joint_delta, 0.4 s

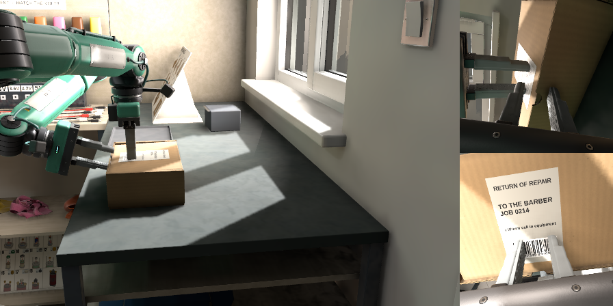R joints 109 31 -106 99 104 -81 63, 586 -113 90, 1 0 -100, 3 -100 0, 30. L joints 95 -6 -108 110 27 -111 29, 530 -120 81, 95 8 -31, -31 -2 -95, 30. Torso joints 481. Base. Camera 635 -1148 394, 17 94 -29, 99 -17 1

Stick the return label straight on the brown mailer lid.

R496504500507506500504500 L501501498496498502500499 B500500500
